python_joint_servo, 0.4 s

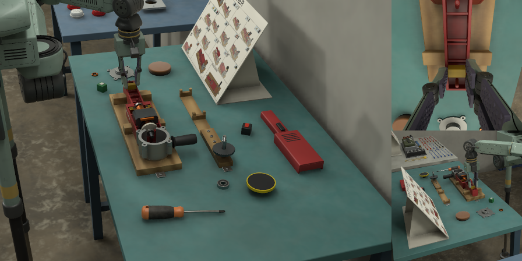R joints -96 109 65 137 59 92 44, 495 99 90, 0 0 -100, -100 1 0, 26. Torso joints 617. Base. Camera 178 -1494 974, 26 79 -55, 95 -30 3
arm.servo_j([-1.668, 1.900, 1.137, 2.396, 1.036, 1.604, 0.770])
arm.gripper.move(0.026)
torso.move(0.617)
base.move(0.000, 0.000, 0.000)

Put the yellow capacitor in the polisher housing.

arm.gripper.move(0.041)
